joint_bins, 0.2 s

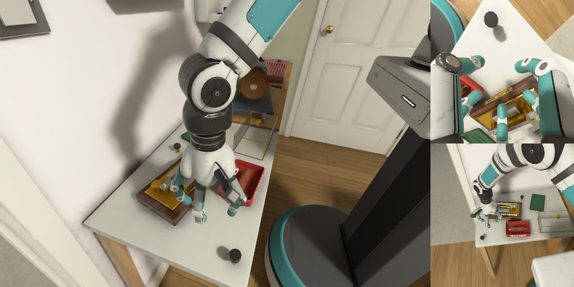R joints -36 48 92 0 40 53, 528 337 94, -1 -1 -100, 95 -30 -1, 80, tips 0 -55 147, 43 -14 147, 26 36 147, -26 36 147, -42 -14 146. Torso joints 720. Camera 447 606 443, 20 -78 -59, -96 -27 2

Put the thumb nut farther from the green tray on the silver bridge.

121 128 131 128 125 135 98 128 133 128 123 130 128 125 124 128 131 124 128 133 130 128 128
